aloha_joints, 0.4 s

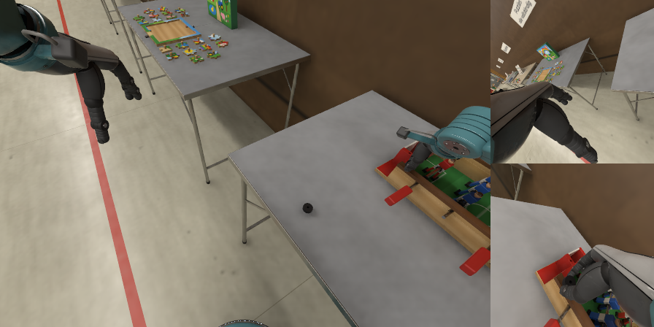R joints 78 62 -82 98 42 -71 81, 566 -404 100, 0 1 -100, 81 -58 0, 10, tips 16 30 124, 16 65 125, 6 45 62. L joints 86 59 -49 131 71 -103 61, 447 245 319, -3 0 -100, -100 0 3, 96, tips 15 12 123, 21 -106 124, 4 -106 125. Torso joints 265. Base. Camera 161 6 554, 63 5 -77, 8 -100 0
[1.509, 1.022, -0.849, 2.286, 1.236, -1.799, 1.071, 1.00, 0.015, 0.012, 0.123, 0.021, -0.106, 0.124, 0.004, -0.106, 0.125, 1.362, 1.089, -1.434, 1.706, 0.734, -1.233, 1.410, 0.10, 0.016, 0.030, 0.124, 0.016, 0.065, 0.125, 0.006, 0.045, 0.062, 0.265, 0.000, 0.000, 0.000]

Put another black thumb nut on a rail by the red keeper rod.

[1.510, 1.020, -0.849, 2.286, 1.235, -1.800, 1.072, 1.00, 0.015, 0.012, 0.123, 0.021, -0.106, 0.124, 0.004, -0.106, 0.125, 1.373, 0.811, -1.372, 1.424, 0.755, -1.758, 2.006, 0.00, 0.018, 0.045, 0.120, 0.017, 0.049, 0.121, 0.006, 0.045, 0.062, 0.265, 0.000, 0.000, 0.000]
